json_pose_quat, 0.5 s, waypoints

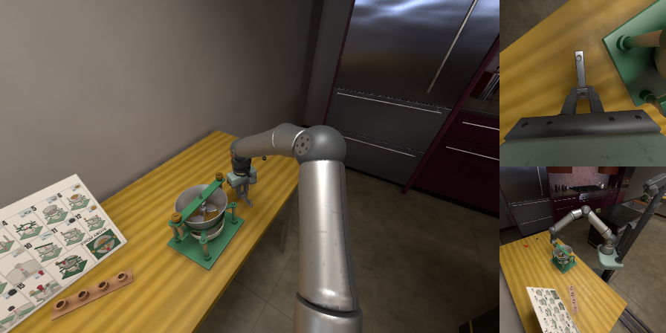R 631 -8 56, 0 0 -100, -30 95 0, 21. Base. Camera 16 127 703, 75 -21 -62, -26 -96 0
{"arm": {"position": [0.631, -0.008, 0.056], "rotation": [0.001, -0.150, 0.989, -0.001], "gripper": 0.021}, "base": [0.000, 0.000, 0.000]}

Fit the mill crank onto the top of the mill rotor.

{"arm": {"position": [0.623, 0.001, 0.191], "rotation": [0.001, -0.168, 0.986, -0.001], "gripper": 0.000}}
